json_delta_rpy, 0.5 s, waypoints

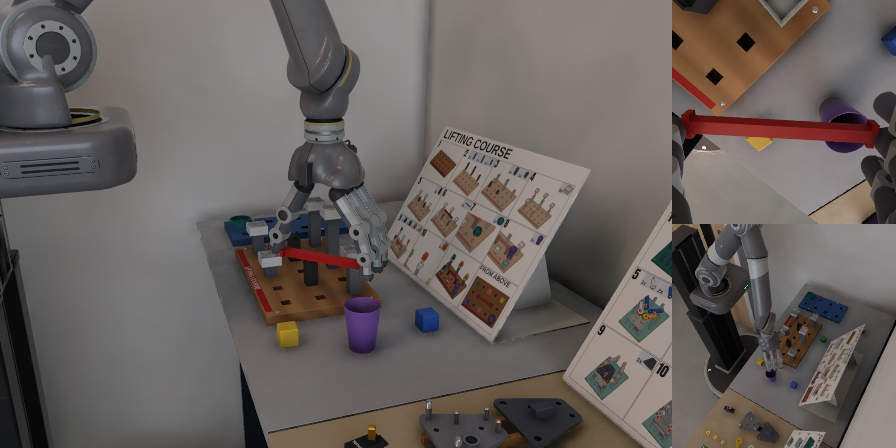R 432 -110 938, 0 0 -100, 68 -73 0, 152, tips 0 -94 175, 30 80 179, 0 85 177, -30 83 179. Base. Camera 165 -952 1282, 30 90 -32, 95 -32 -1

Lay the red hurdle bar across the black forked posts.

{"arm": {"position": {"x": 7.8, "y": 127.8, "z": 6.9}, "rotation": {"roll": 0.2, "pitch": 0.1, "yaw": -30.6}, "grip": 0.92, "thumb": {"thumb_x": 0.0, "thumb_y": 5.2, "thumb_z": 2.3}, "index": {"index_x": 0.0, "index_y": -0.5, "index_z": 0.1}, "middle": {"middle_x": 0.0, "middle_y": -8.0, "middle_z": 2.3}, "ring": {"ring_x": 0.0, "ring_y": -1.1, "ring_z": 0.9}}, "base": {"forward": -0.2, "left": 0.0, "turn_left": 0.0}}
